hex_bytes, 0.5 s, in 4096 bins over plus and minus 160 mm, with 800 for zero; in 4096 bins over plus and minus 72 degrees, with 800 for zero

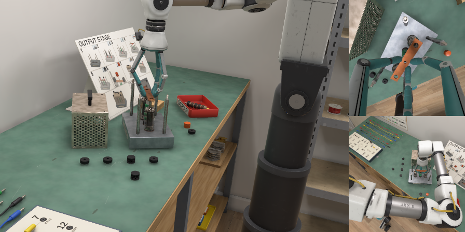R -38 411 1258, 0 100 0, 98 0 22, 18, tips 0 -19 199, 10 10 197, -10 9 198. Base. Camera 560, 3 36 93, 100 -9 0

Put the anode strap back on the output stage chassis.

8017F88BF800800800FC08008008008117ED7FF800800800800800800
